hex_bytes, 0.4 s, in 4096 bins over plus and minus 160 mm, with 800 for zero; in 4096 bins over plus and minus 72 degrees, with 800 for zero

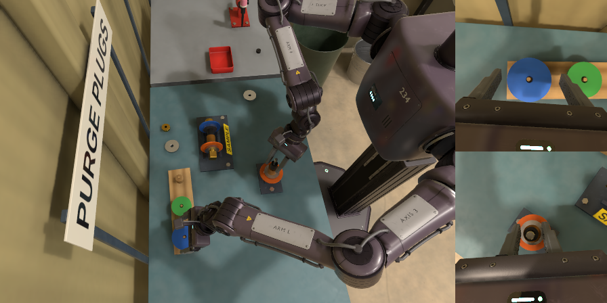R 165 892 405, -33 88 -35, -72 0 70, 33. L -124 952 190, -54 84 -5, -9 0 100, 95. Base. Camera 1819, 1 89 45, 100 -1 0

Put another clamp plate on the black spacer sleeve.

80B7FF7F5800800800A7B80080080080080080023B800800800
